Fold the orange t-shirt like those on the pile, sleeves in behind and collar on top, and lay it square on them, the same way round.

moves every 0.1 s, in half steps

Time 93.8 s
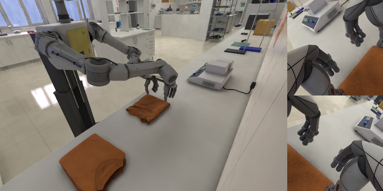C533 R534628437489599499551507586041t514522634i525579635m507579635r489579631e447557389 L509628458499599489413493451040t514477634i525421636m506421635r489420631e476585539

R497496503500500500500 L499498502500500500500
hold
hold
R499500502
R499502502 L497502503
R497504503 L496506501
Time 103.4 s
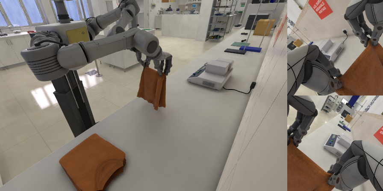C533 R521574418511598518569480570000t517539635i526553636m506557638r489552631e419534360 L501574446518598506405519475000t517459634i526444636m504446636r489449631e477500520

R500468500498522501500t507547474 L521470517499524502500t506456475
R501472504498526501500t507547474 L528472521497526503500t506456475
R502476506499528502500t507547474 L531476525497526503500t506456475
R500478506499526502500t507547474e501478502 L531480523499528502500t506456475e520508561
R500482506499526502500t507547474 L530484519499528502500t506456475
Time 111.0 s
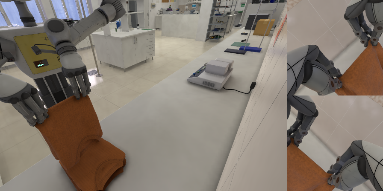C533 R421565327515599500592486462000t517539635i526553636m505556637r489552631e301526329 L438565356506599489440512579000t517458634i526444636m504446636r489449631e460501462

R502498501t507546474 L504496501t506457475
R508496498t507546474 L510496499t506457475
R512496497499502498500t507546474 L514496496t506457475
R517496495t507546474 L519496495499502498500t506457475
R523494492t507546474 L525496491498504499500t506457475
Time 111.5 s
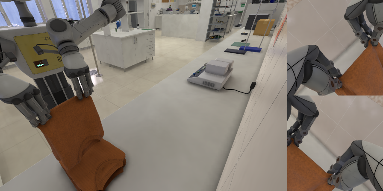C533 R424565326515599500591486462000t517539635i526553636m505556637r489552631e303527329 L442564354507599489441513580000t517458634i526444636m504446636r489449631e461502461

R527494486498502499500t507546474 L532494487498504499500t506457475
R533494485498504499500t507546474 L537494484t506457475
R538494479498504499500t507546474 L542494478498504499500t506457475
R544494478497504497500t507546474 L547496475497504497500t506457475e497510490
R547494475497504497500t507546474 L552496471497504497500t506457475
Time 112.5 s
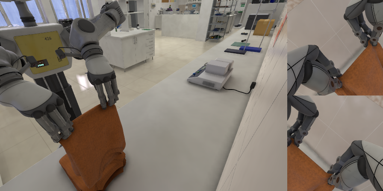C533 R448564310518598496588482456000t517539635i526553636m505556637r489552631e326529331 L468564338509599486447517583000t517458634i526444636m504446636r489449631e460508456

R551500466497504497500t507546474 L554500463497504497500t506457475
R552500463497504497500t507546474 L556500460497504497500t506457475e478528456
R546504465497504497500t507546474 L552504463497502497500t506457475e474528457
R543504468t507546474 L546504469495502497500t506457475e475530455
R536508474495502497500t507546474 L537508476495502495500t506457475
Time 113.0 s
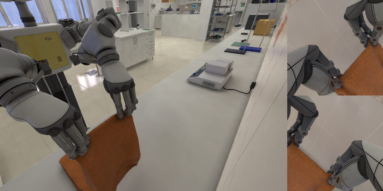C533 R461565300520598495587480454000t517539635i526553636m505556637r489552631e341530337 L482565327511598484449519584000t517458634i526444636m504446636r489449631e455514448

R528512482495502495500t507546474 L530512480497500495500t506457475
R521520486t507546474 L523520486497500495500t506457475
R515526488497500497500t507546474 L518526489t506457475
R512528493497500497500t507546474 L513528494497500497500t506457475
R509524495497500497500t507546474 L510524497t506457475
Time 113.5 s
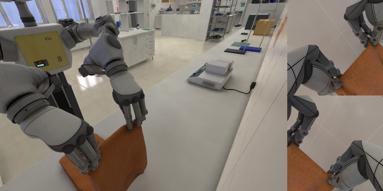C533 R467572296523597492586476455000t517539635i526553636m505556637r489552631e349535340 L488572322514597482450522584000t517458634i526444636m504446636r489449631e452521442

R504516499t507546474 L504516501t506457475
R501508502t507546474 L501510502498500499500t506457475
R499502502t507546474 L499502504t506457475
Rt507546474 Lt506457475
Rt507546474 L500498506t506457475
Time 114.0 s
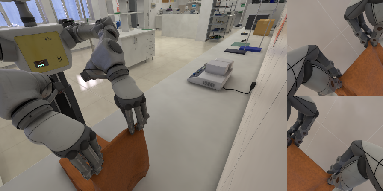C533 R468574295524597491586475455000t517539635i526553636m505556637r489552631e350537341 L488574322514597481450524583000t517458634i526444636m504446636r489449631e451524441

Rt507546474 Lt506457475
Rt507546474 Lt506457475
Rt507546474 Lt506457475
Rt507546474 Lt506457475
Rt507546474 Lt506457475
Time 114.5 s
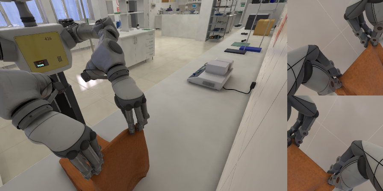C533 R468574295524597491586475455000t517539635i526553636m505556637r489552631e350537341 L489574322514597481450524583000t517458634i526444636m504446636r489449631e451524441

Rt507546474 Lt506457475
Rt507546474 Lt506457475
Rt507546474 Lt506457475
Rt507546474 Lt506457475
Rt507546474 Lt506457475
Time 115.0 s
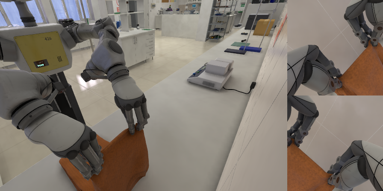C533 R468574295524597491586475455000t517539635i526553636m505556637r489552631e350537341 L489574322514597481450524583000t517458634i526444636m504446636r489449631e451524441

R497498505t507546474 Lt506457475
R496500507499500498500t507546474 L496500507t506457475
R494504508t507546474 L492502510t506457475
R490506509t507546474 L491506513t506457475
R487508512t507546474 L487510514499500498500t506457475
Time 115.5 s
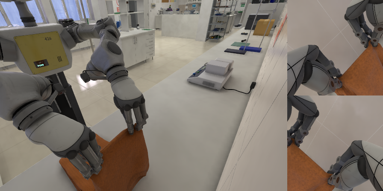C533 R467575296524597491585474455000t517539635i526553636m505556637r489552631e348538340 L488575322514597481450524583000t517458634i526444636m504446636r489449631e452524442

R485510512t507546474 L485512514t506457475
R482514517498500499500t507546474 L482514519t506457475
R477516521t507546474 L479516522498500499500t506457475e512502515
R473514524499500498500t507546474 L474516526t506457475
R468514527499500498500t507546474e470514487 L468512527499502498500t506457475
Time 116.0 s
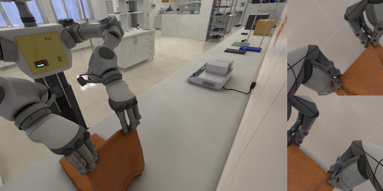C533 R462579300525596490585473455000t517539635i526553636m505556637r489552631e340542336 L483579326516597480450526583000t517458634i526444636m504446636r489449631e457523447

R464512528497500497500t507546474e465514486 L465512530499502498500t506457475
R464512528t507546474e464516489 L465512532497500497500t506457475
R465510530499500496500t507546474e468520490 L465512530t506457475
R464512528t507546474e464518491 L467514530498500499500t506457475
R464512528497498497500t507546474 L467512530497500497500t506457475
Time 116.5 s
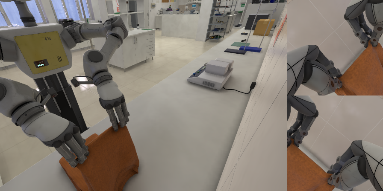C533 R453582307528595488584469455000t517539635i526553636m505556637r489552631e328545332 L474582333519596478451529582000t517458634i526444636m504446636r489449631e462524454

R466516528497498497500t507546474 L467516530499502496500t506457475
R466516528497500497500t507546474 L467514530497502497500t506457475
R466518528497500497500t507546474 L468516529497500497500t506457475
R466518528497500495500t507546474 L468518529497500497500t506457475
R468518527497500495500t507546474 L468520527497500495500t506457475e506518507
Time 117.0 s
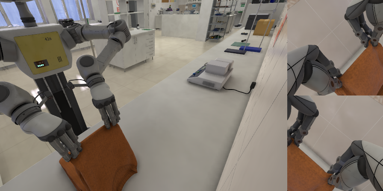C533 R443588314533593484582464457000t517539635i526553636m505556637r489552631e317553331 L464588341523594474452534581000t517458634i526444636m504446636r489449631e465529459

R468520527497500497500t507546474 L468520527497500495500t506457475e506516507
R468520527497500497500t507546474 L468522527497500497500t506457475e503518503
R469522525497500495500t507546474 L470522527497500497500t506457475
R471524524497498495500t507546474 L472524526497500495500t506457475
R471524524497498495500t507546474 L474524526497502495500t506457475
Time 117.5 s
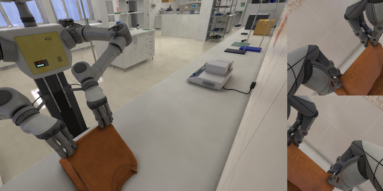C533 R436594320537591481581459458000t517539635i526553636m505556637r489552631e308560331 L456594347528592471454539580000t517458634i526444636m504446636r489449631e467533461

R471526524497500495500t507546474 L472526526497502495500t506457475
R471526524497500495500t507546474 L472526526497500495500t506457475
R471528524495500495500t507546474 L471528524497500495500t506457475e497524497
R471530524495500495500t507546474 L473528524497500495500t506457475
R473528524497500495500t507546474 L471528524497500495500t506457475
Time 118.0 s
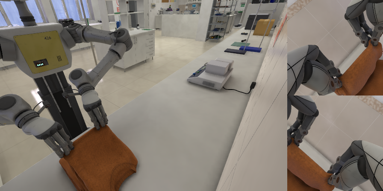C533 R428602326541588477579453460000t517539635i526553636m505556637r489552631e300570334 L449602353532589468456544578000t517458634i526444636m504446636r489449631e467540461

R473528524497500495500t507546474e474534511 L471530524497500495500t506457475
R473528524494500493500t507546474e475534513 L473528524494500493500t506457475
R471528524494500493500t507546474 L474528526494500493500t506457475
R471526524496500493500t507546474 L474528526497500495500t506457475
R473528524497500495500t507546474 L473528524497502495500t506457475e492526494
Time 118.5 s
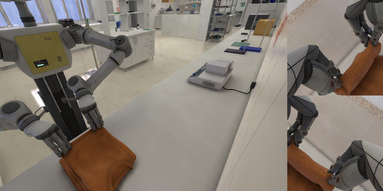C533 R421610332546585474576447462000t517540635i526553636m505556637r489552631e292580339 L442610358537586464459550576000t517458634i526444636m504446636r489449631e466549461

R473528522495500495500t507546474 L473528524494500493500t506458475e492526494
R475528521494500493500t507546474 L475526523494500493500t506458475
R477526521t507546474 L477524521497500495500t506458475
R480522518497500495500t507546474 L480522518497500495500t506458475
R484518517497498495500t507546474 L484518517497500495500t506458475
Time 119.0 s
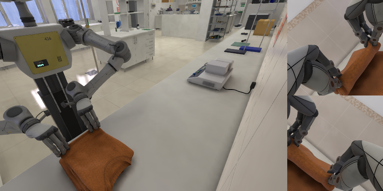C533 R415617336551581471573442464000t517540635i526554636m505556637r489552631e285589345 L436616363542582460462555574000t517457634i526444636m504446636r489449631e464557460

R485516514497498497500t507546474 L486516516t506458475
R488510509497500497500t507546474 L489512511498500499500t506458475
R492506508t507546474 L492508508t506458475
R493504506t507546474 L496504507499500498500t506458475
R497502505t507546474 Lt506458475
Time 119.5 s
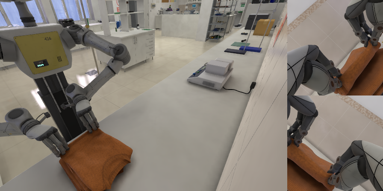C533 R412619338552580470572440465000t517540635i526554636m505556637r489552631e281593348 L433619365543581459463557573000t517457634i526444636m504446636r489449631e463561460

Rt507546474 L499498504t506458475
Rt507546474 Lt506458475
Rt507546474 Lt506458475
Rt507546474 Lt506458475
R501496502t507546474 Lt506458475
R502494499t507546474 L502496501t506458475e501490498
R504490499t507546474 L506492498t506458475
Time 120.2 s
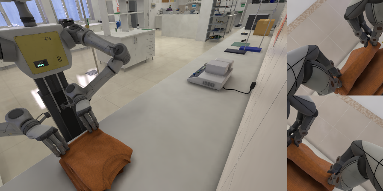C533 R413619337552580470572440465000t517540635i526554636m505556637r489552631e281593348 L434619364543581459463557573000t517457634i526444636m504446636r489449631e463560459

R509484494501500502500t507546474 L511484495501502502500t506458475
R514478490503500503500t507546474 L516478491503502503500t506458475
R521472486503500505500t507546474 L521472486503500505500t506458475
R524466481503500505500t507546474e532460471 L524466481503500505500t506458475
R527462478503502505500t507546474e535456470 L529462478503500505500t506458475
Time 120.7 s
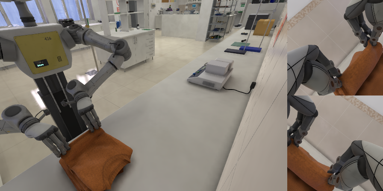C533 R418613333549582472574443463000t517540635i526554636m505556637r489552631e286587343 L439612360540583462461553575000t517457634i526444636m504446636r489449631e465554460

R529458478504502507500t507546474 L531458477504502507500t506458475
R529456476504500507500t507546474 L531458477506502507500t506458475e509458504
R529458476506500507500t507546474 L531456477506502507500t506458475e506458500
R527458476506502507500t507546474 L529458476504502507500t506458475e504460499
R529456476504502507500t507546474 L531458475504500507500t506458475
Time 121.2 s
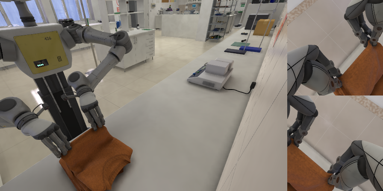C533 R426602326543587476577450460000t517540635i526554636m505556637r489552631e296574336 L447602353534588466459547578000t517457634i526444636m504446636r489449631e467543461

R529454476504502507500t507546474 L533456475506500507500t506458475
R529456476506502507500t507546474 L533456475506502507500t506458475
R527456476506502507500t507546474 L529456476504502507500t506458475
R523460479504502507500t507546474 L525460479503502505500t506458475e497466495
R520466480503502505500t507546474 L522468482503502505500t506458475
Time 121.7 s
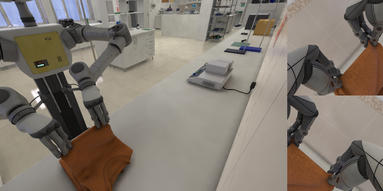C533 R433592319537591480579458456000t517540635i526553636m505556637r489552631e305562332 L454592345528591470457540581000t517457634i526444636m504446636r489449631e466533460

R514472484503500503500t507546474e525466493 L518474483503502503500t506458475
R510476485501500504500t507546474 L512476484503502503500t506458475
R507480488501502504500t507546474 L509480487503502503500t506458475
R503486489t507546474 L506486490t506458475
R502488491502502501500t507546474 L504488491501502502500t506458475
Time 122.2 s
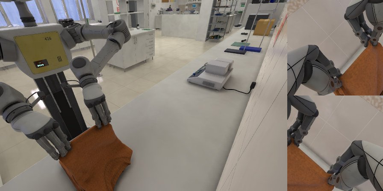C533 R435588315534592481580461455000t517540635i526553636m505556637r489552631e308555330 L457588341525593472457537582000t517457634i526444636m504446636r489449631e465529458

R500492494t507546474 L500492494t506458475
R499494496t507546474 L501494498t506458475
Rt507546474 L500496500t506458475
Rt507546474 Lt506458475
Rt507546474 Lt506458475
Rt507546474 Lt506458475
Rt507546474 Lt506458475
R499496502t507546474 Lt506458475
Rt507546474 L499498504t506458475
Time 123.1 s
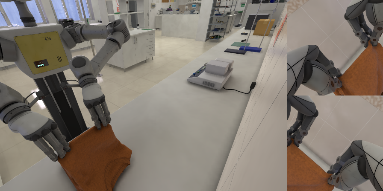C533 R435587314534592482580461454000t517540635i526553636m505556637r489552631e309554330 L457587339524593472457536583000t517457634i526444636m504446636r489449631e464528457

R497498505t507546474 L497500505t506458475
R495502505498500501500t507546474 L495502505t506458475
R492504508t507546474 L492504508499500498500t506458475
R489506511498500499500t507546474 L489506511497500497500t506458475
R483510515497500497500t507546474 L485510514497500497500t506458475
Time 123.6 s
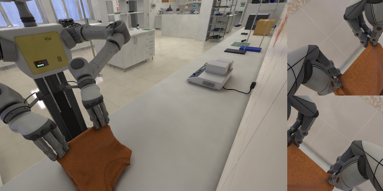C533 R433588315535592480579460454000t517540635i526553636m505556637r489552631e307556330 L455588341525592471457538582000t517457634i526444636m504446636r489449631e465530457

R481516515497500495500t507546474 L484514517497500497500t506458475
R478518518497500495500t507546474 L478520520497500495500t506458475
R477522521497500495500t507546474e491518505 L477522521495500495500t506458475e500522500
R475524521495500495500t507546474e477530508 L475524523495500495500t506458475
R475524523495498495500t507546474 L478526525497500495500t506458475
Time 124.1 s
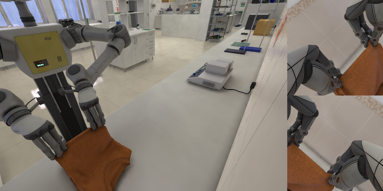C533 R428594319539589477577454456000t517540635i526554636m505556637r489552631e300562332 L449594345529590467459543581000t517457634i526444636m504446636r489449631e465535458

R475528523495498495500t507546474 L476530525497500495500t506458475
R477528523494500493500t507546474 L478530525495500495500t506458475
R478530525497500495500t507546474 L478528525495500495500t506458475
R480530524497500495500t507546474 L478528527497500495500t506458475
R480528524495500495500t507546474 L478528525496500493500t506458475e495526495
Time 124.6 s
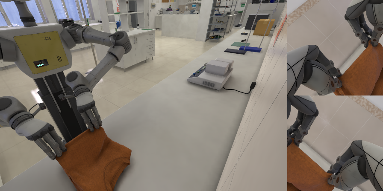C533 R422602325544586473575449458000t517540635i526554636m505556637r489552631e293573336 L443602351534587464461548579000t517457634i526444636m504446636r489449631e466543459

R478528525495500495500t507546474 L478530525496500493500t506458475e495524495
R477528523497498495500t507546474 L478528525497500495500t506458475
R477530523496498493500t507546474 L478530527495500495500t506458475
R477528523494500493500t507546474 L480528524495500495500t506458475
R480528524495500495500t507546474e480530520 L478528525497500495500t506458475i490530484
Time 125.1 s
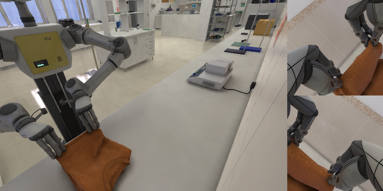C533 R416610330548582470572443461000t517540635i526554636m505556637r489552631e286583341 L438609356538583460464553576000t517457634i526443636m504446636r489449631e464551459

R480528524497498495500t507546474i491473485 L478530527497498495500t506458475
R478528525497498495500t507546474 L478530527497498495500t506458475
R478528525495500495500t507546474 L478528525495500495500t506458475e491528496
R479526522495500495500t507546474 L478526525494500493500t506458475
R479526522497498495500t507546474 L480526524496500493500t506458475
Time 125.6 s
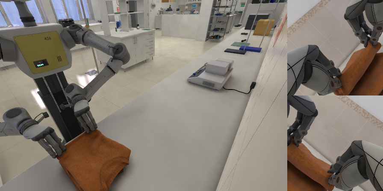C533 R410618336552579467570438464000t517540635i526553636m505556637r489552631e280592347 L432618362543579457466559573000t517457634i527444636m504446636r489449631e462559458

R479524522497498495500t507546474 L481522522497500495500t506458475
R482520517497500495500t507546474 L482520519497500497500t506458475
R485516514497500497500t507546474 L484516517497498497500t506458475
R489512513497498497500t507546474e490510511 L487512514t506458475e492512494
R490508511t507546474 L490510511499500498500t506458475
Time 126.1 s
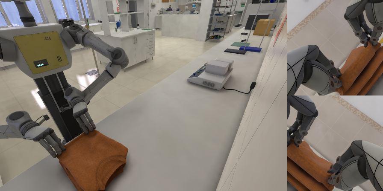C533 R406623340556575465568434466000t517540635i526553636m505556637r489552631e275598353 L428623366546577455467562572000t517457634i527444636m504446636r489449631e460565458

R493506506498500499500t507546474 L494506508t506458475
R495502505t507546474 Lt506458475
Rt507546474 L499498504t506458475
Rt507546474 L499498504t506458475
Rt507546474 Lt506458475
Rt507546474 Lt506458475
Rt507546474 Lt506458475
Rt506541478i493477488m500485491r500502500 Lt505462479i491526487m501512493r500498501
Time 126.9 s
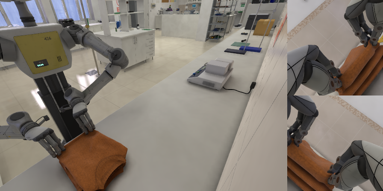C533 R406624340556575465567434467000t517540635i526554636m505556637r489552631e274599355 L427624367546576455468562572000t517457634i527444636m504446636r489449631e459566458

R501498502t502521491i498498498m501499496r500509500 Lt501483491i496509495m501498497r500490501
Rt499495499i500514501m501512498r500520501 Lt498508499i499489499m502482500r500477502
Rt497484500i500520500m500518499r500524501 Lt497519501i500482499m502478500r500482500
Rt497480500i499523499m500519499r500516500 Lt496522502i499479499m502481500r500490499
Rt498486501i499513499m500512500 Lt497515501i498486499m501491499r500493499
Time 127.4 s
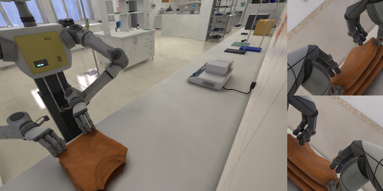C533 R406624340556575465567434467034t515526634i525577636m507576635r489576632e274599354 L427624367546576455468562572035t514474634i526423636m507423635r489428632e459566458

Rt499496500i499503499m500504500r500502499 Lt499504500i498496500m500499500
Li499502500
Ri500498500
R499500504t500501500m500499500 L499500502t500499500
hold
R497500505 L499500504
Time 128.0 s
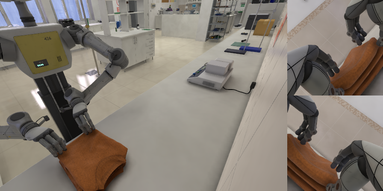C533 R406624340556575465567434467036t514525634i525577635m507577635r489577631e274599355 L427624367546576455468562572036t514475634i524423635m507423635r489423632e459566458

L497500505
R497498505
R497498505 L497498505
R495498505 L498496507
R495496505 L496496507
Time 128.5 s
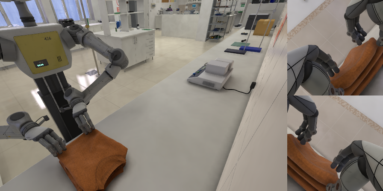C533 R405624341556575465567434467036t514525634i525577635m507577635r489577631e273599355 L426624367546576455468562572036t514475634i524423635m507423635r489423632e459567458

R493496506 L494496508
R492494508 L492496508
R490492511501500502500 L490492509
R489488513502500501500 L489488511501500502500
R487486514503500503500 L487486514501500504500
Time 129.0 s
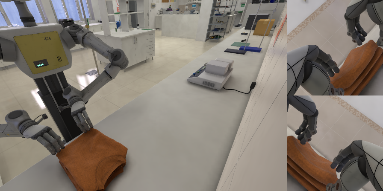C533 R402623343555576465568435466036t514525634i525577635m507576635r489577631e271598355 L424623369546577455468561572036t514475634i524423635m507423635r489423632e459567458

R485482514503500503500 L485484514503500503500e501492498
R487480512503500503500 L485482514503500503500e503486495
R487478512503500505500 L485478512503500505500
R487474514504500507500 L487474512506500507500
R487470514506500509500 L487472514506500507500
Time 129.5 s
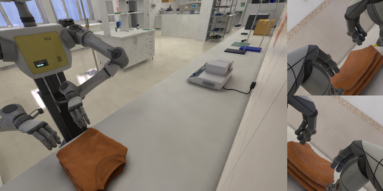C533 R399618346552579468571439464036t514525634i525577635m507576635r489577631e269592351 L420618372542580458465557574036t514475634i524423635m507423635r489423632e460564458

R487468514506500509500e501458473 L487470514506500509500
R489474511504500507500 L490472511506500507500
R494480508503500505500 L494480508503500505500
R497488505 L495488505
R499494504
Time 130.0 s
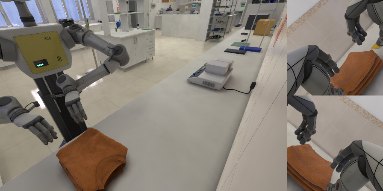C533 R396612348548583472574445461036t514525634i525577635m507576635r489577631e269585347 L417612374538584461462552576036t514475634i524423635m507423635r489423632e461561458

hold
hold
hold
R499494502501500502500t500498500i500502500m500502500r500502500 L501496504500498500500t500502500i500498500m500498500r500497499
R498490501t499494500i500505500m500506500r500506500 L503492505501498502500t499506500i500494500m500494500r500494499
R498484499503500503500t499491500i500509500m500509500r500509500 L504484507502498506500t499509500i500491500m500491500r500491500
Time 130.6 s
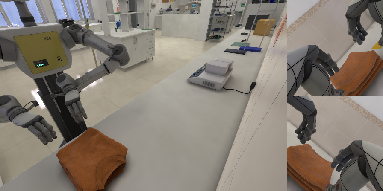C533 R396611347547584472574446461043t514522634i525580635m507580635r489581631e269584346 L418611374537585462461551576043t514479634i524419635m507420635r489419631e462561458

R495478495503500505500t498489500i500510500m500511500r500510500 L506478509502498508500t498510500i500490500m500489500r500490500e510482508
R492470492504500507500t498489500i500511500m500511500r500511500 L511470511501496510500t498511500i500489500m500489500r500489500e513476511
R493462489506502509500t498489500i500511500m500511500r500511500 L514464513501494512500t498511500i500489500m500489500r500489500
R494456485507502511500t498489500i500511500m500511500r500511500 L517456516504494514500t498511500i500489500m500489500r500489500
R495452481507502512500t498489500i500511500m500511500r500511500 L521452517504494515500t498511500i500489500m500489500r500489500
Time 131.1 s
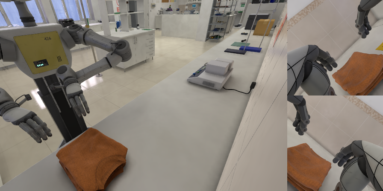C533 R394603344540589477578454457077t511505634i525598636m507598635r488598631e269573341 L421602377529589466452544576077t511495634i524402636m507402636r489402631e466556463

R497448480509504512500t498489499i500511500m500511500r500511500 L524450519506492515500t498511500i500489500m500489500r500489500e521464525
R499448480510504514500t498489499i500510500m500511500r500511500 L524450519508492514500t498511500i500490500m500489500r500490500e518458522
R500450477510502514500t499491499m500510500r500509500 L524450519510492514500t499509499m500490500r500491500e516456521
R502450475510504514500i500506499r500506500 L525452516512492513500i500495499r500494500
R505452472510504516500 L530454513513494511500
